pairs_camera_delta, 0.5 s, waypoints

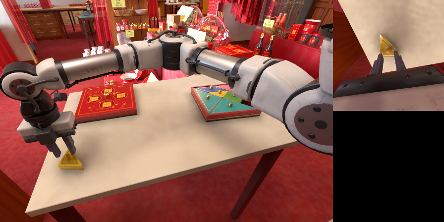R -295 116 472, 1 80 60, 97 -16 20, 30. Base. Camera 441, -1 -79 -61

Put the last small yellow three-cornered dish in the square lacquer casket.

position x=-1 y=+19 z=+16 | base forward=+0 left=+0 turn_left=+0.0
